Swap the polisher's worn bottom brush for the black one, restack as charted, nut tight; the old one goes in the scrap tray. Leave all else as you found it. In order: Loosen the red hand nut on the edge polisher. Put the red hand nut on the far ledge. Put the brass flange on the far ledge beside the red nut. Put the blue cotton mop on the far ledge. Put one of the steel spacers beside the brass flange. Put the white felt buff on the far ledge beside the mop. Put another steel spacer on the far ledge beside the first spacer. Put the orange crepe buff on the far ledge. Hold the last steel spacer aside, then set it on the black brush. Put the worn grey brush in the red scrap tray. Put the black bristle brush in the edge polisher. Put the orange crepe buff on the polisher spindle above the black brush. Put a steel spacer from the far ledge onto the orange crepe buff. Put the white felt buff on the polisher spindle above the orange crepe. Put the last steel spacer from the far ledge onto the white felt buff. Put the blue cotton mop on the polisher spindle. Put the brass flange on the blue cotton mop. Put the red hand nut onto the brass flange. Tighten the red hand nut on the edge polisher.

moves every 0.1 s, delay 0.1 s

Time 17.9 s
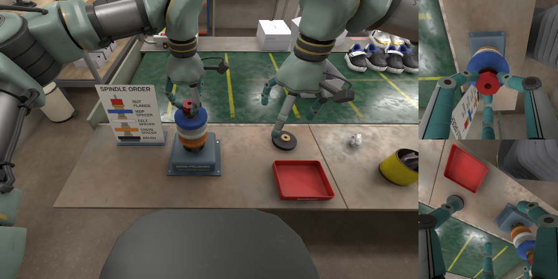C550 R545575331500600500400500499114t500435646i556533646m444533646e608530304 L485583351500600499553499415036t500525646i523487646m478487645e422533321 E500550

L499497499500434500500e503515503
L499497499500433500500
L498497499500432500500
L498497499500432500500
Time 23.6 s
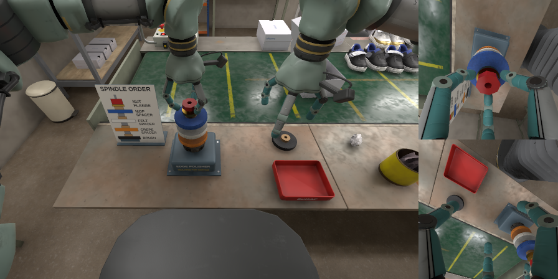C550 R545575331500600500400500499114t500435646i556533646m444533646e608530304 L485582351500600500560500420051t500533646i529483646m471483646e423520317 E500550

L500498499500546500500
L499498499500523500500
hold
hold
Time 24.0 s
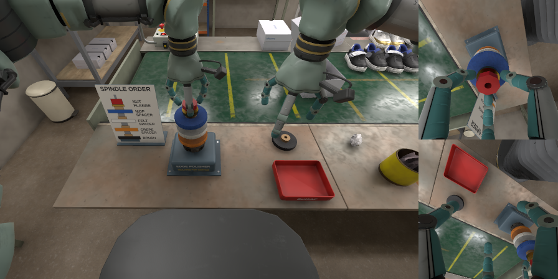C550 R545575331500600500400500499114t500435646i556533646m444533646e608530304 L485582351500600500513500401051t500533646i529483646m471483646e423519317 E500550

hold
L500499498t500497500i497502500m503502500
L500500498501499500500t500490500i491505500m509505500
L500500498501496500500t500493498i490506497m510506497
L499499498500490500500t500499501i498501500m502501500
